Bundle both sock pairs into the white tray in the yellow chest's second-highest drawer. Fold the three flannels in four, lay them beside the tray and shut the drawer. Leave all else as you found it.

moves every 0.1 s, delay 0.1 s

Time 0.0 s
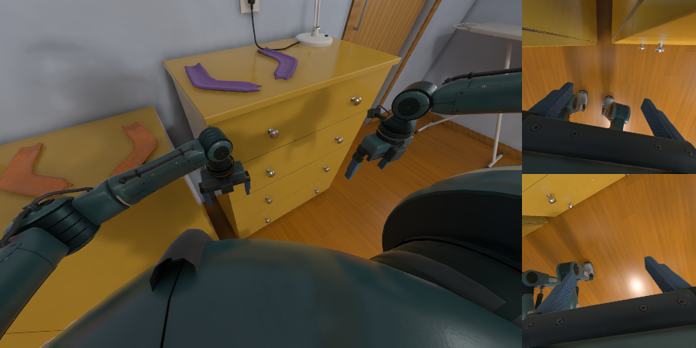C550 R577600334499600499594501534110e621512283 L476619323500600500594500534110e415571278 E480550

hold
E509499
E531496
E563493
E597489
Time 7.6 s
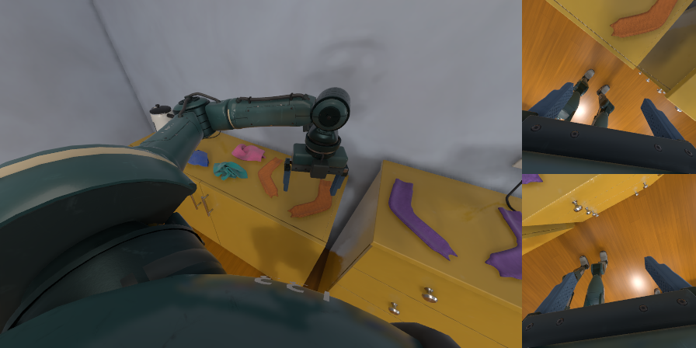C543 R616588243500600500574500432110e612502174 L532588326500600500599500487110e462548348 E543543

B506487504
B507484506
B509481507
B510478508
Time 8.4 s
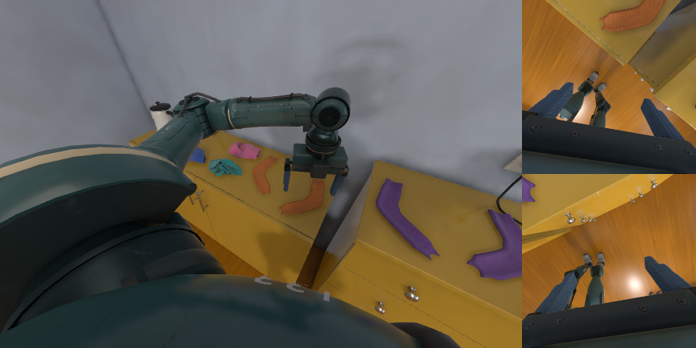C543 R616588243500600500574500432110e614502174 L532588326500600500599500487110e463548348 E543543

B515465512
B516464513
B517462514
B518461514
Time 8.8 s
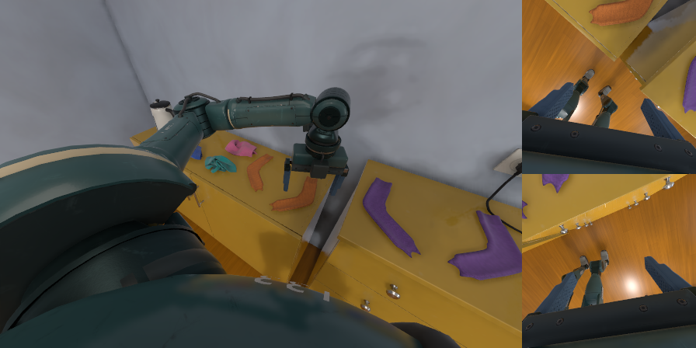C543 R616588243500600500574500432110e612502174 L532588326500600500599500487110e462548348 E543543

B518461514
B519461514
B518461514
B518461514
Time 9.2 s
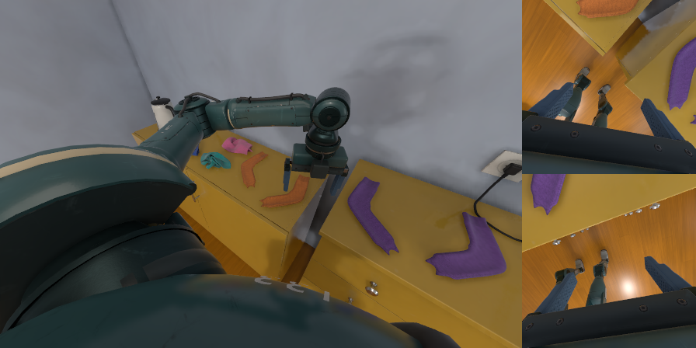C543 R616588243500600500574500432110e612502175 L532588326500600500599500487110e461548349 E543543

B517462513
B517463513
B516465513
B515467512
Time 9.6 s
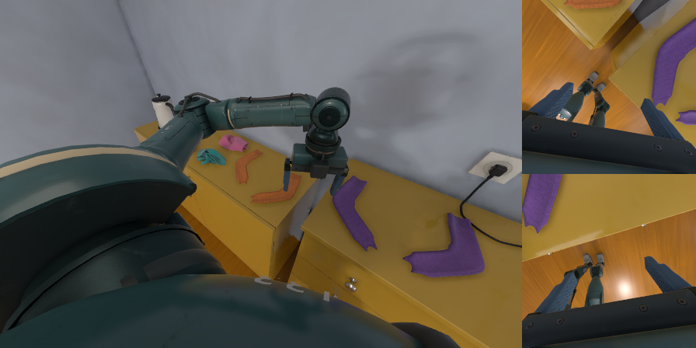C543 R616588243500600500574500432110e612502175 L532588326500600500599500487110e461548349 E543543

B514468511
B513471510
B513473510
B511476509
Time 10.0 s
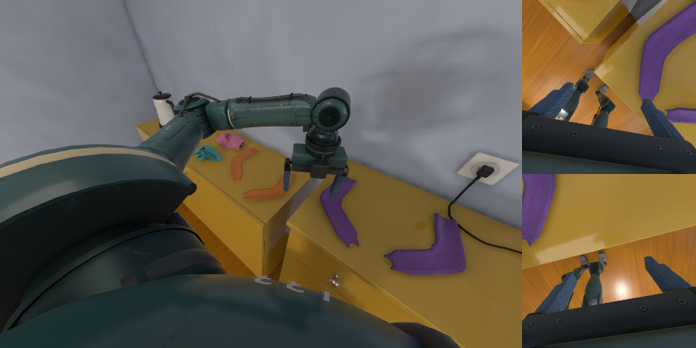C543 R616588243500600500574500432110e612502175 L532588326500600500599500487110e461548349 E543543

B509479507
B508483506
L499500499 B507486505
B505490504
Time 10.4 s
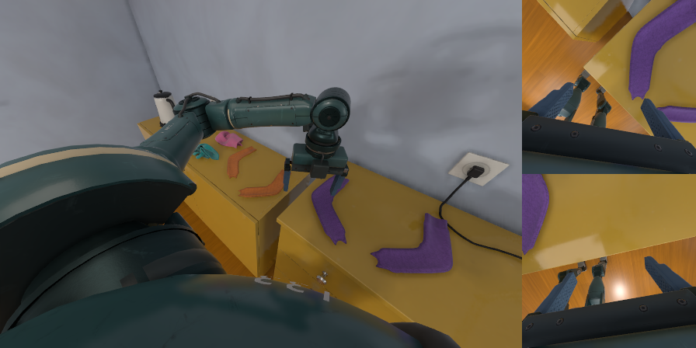C543 R616588243500600500574500432110e612502175 L532588326500600500599500487110e461548349 E543543

B503493502
hold
hold
hold
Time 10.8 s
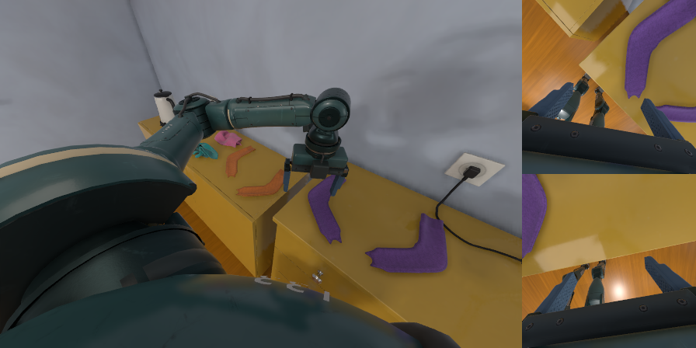C543 R616588243500600500574500432110e612502174 L532588326500600500599500487110e461548348 E543543

hold
hold
hold
E487500
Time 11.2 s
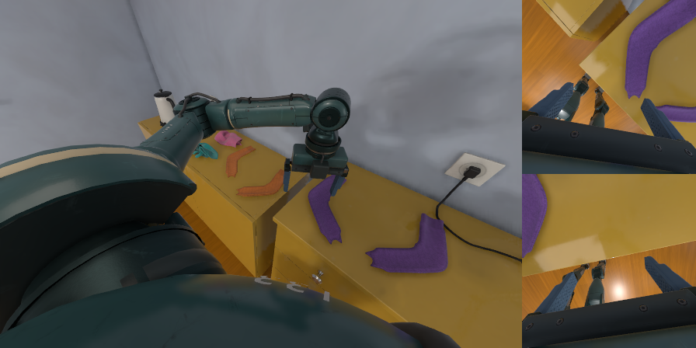C543 R616588243500600500574500432110e612502174 L532588326500600500599500487110e461548348 E543543

E460500
E425500
E394500
E378500
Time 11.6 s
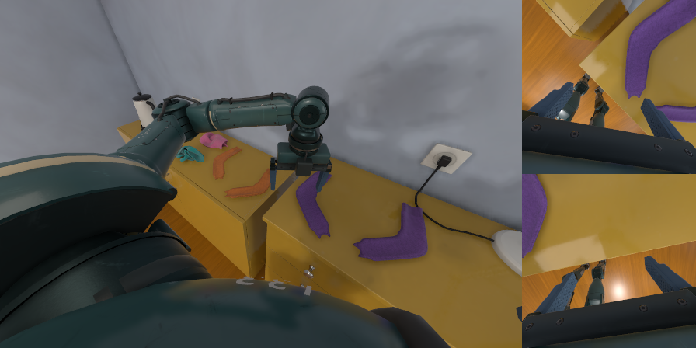C543 R613588258500600500582500443110e618502190 L519588329500600500600500500110e446548342 E535543

E380500
E400500
E434500
hold
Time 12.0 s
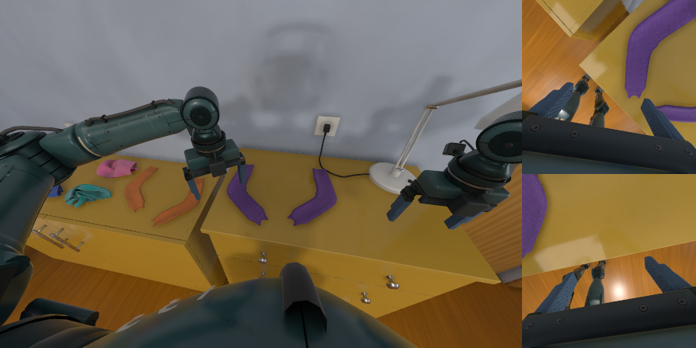C543 R582588311500600500600500493110e622502255 L465588324500600500586500552110e396548298 E504543

hold
hold
hold
hold
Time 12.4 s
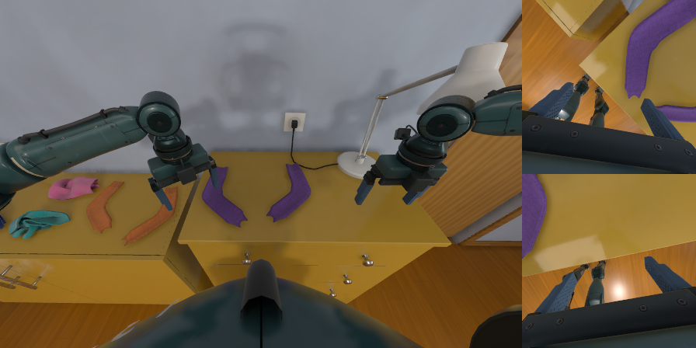C543 R575588317500600500600500501110e620502265 L458588321500600500581500558110e391548289 E500543

hold
L518507504500495500489
L536513508500490500477
L544516510500489500500
L545516511500488500477
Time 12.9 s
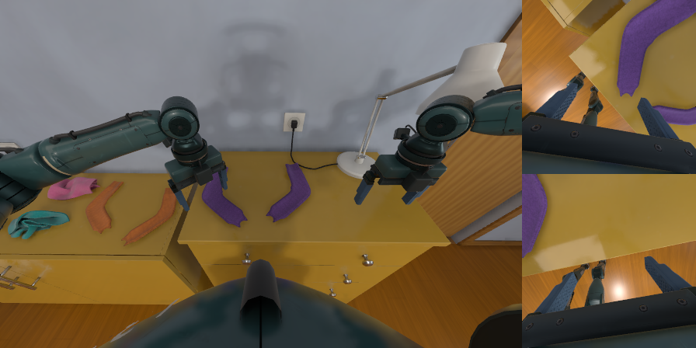C543 R575588317500600500600500501110e620502265 L468591323500600500576500565094e396549294 E500543

L543516510500488500500
L543516510500488500484
L543515510501489500500
L544516510501489500486e540505513
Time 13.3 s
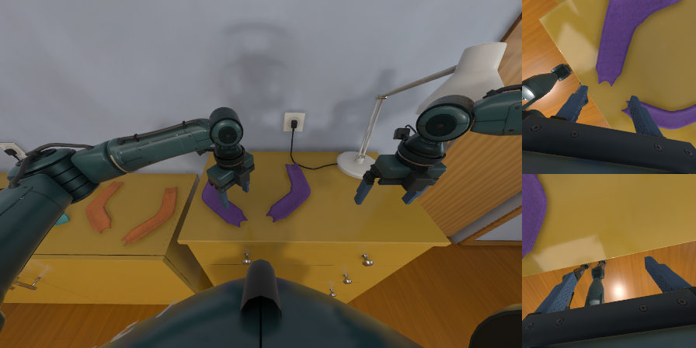C543 R575588317500600500600500501110e619502265 L488599328499600500561501579064e417554305 E500543

L544516510500488499500e541504511
L542516510500488499486
L539516510501489499500
L535516509501489500500
